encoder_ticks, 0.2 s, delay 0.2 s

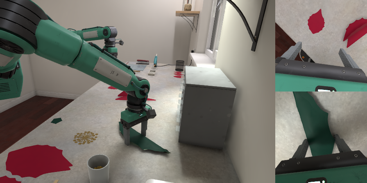R joints -22 114 -7 99 110 -57 87, 470 -605 13, 1 0 -100, -99 -16 -1, 76. L joints 96 8 -84 73 94 -98 66, 640 -40 167, 0 0 -100, 0 -100 0, 110. Torso joints 619. Camera 141 -1092 422, 53 77 -35, 83 -56 3
1792,3340,1966,3172,3299,1399,3037,76,3140,2141,1094,2881,3113,929,2796,110,619

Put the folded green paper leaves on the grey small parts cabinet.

1805,3342,1962,3173,3302,1390,3035,73,3140,2141,1094,2882,3114,929,2796,110,619
